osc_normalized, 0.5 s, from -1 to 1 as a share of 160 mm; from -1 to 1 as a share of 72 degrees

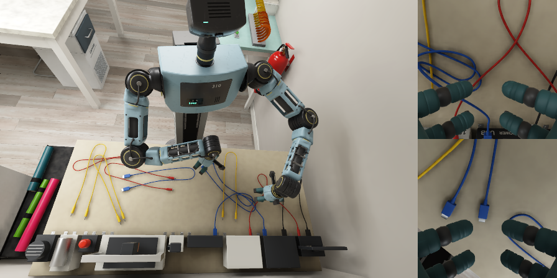R 306 -1 88, 0 -1 -100, 61 -79 0, 26, tips 19 -21 109, 19 21 109, -19 21 109, -19 -21 109. L 517 241 100, -1 0 -100, 21 98 0, 26, tips 19 21 109, 19 -21 109, -19 -22 109, -19 21 109. Base. Camera 598 -167 984, -42 21 -88, 21 97 13

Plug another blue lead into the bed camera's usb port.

[0.014, 0.032, -0.063, 0.002, -0.001, -0.021, 0.54, 0.000, 0.000, 0.000, 0.000, 0.000, 0.000, 0.000, 0.000, 0.000, 0.000, 0.000, 0.000, 0.000, 0.000, 0.000, 0.000, 0.000, 0.000, 0.53, 0.000, 0.000, 0.000, 0.000, 0.000, 0.000, 0.000, 0.000, 0.000, 0.000, 0.000, 0.000, 0.000, 0.000, 0.000]
